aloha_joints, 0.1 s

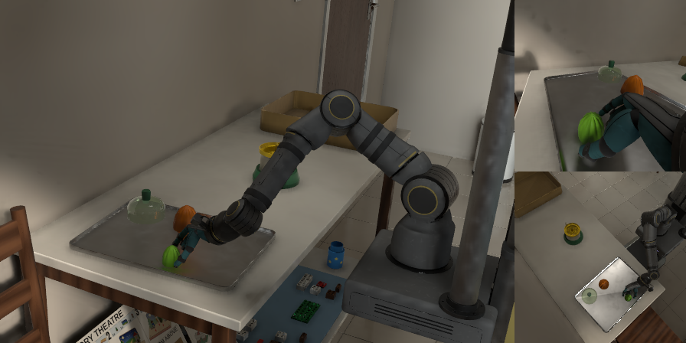R joints 5 53 47 104 62 -58 -5, 563 220 23, 48 40 -78, 64 -77 0, 38, tips 13 4 105, 13 74 105, 5 36 62. Torso joints 458. Base. Camera -130 1354 782, 38 -85 -38, -90 -43 6
[0.095, 0.925, 0.814, 1.819, 1.090, -1.008, -0.088, 0.48, 0.013, 0.004, 0.105, 0.013, 0.074, 0.105, 0.005, 0.036, 0.062, 0.458, 0.000, 0.000, 0.000]

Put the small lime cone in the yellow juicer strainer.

[0.085, 0.941, 0.806, 1.805, 1.080, -1.008, -0.084, 0.48, 0.013, 0.004, 0.105, 0.013, 0.075, 0.105, 0.006, 0.037, 0.062, 0.458, 0.000, 0.000, 0.000]
